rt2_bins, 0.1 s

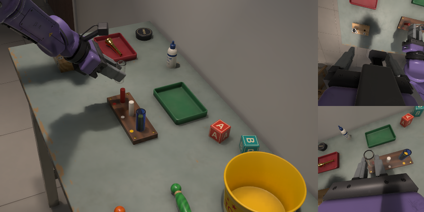R 640 45 122, 74 -2 -67, -9 -99 -7, 24. L 552 247 288, 0 0 -100, 0 -100 0, 94. Camera 311 -795 762, 37 67 -64, 90 -44 5

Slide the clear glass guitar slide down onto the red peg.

0 129 128 124 124 125 132 212 128 128 128 128 128 128 0
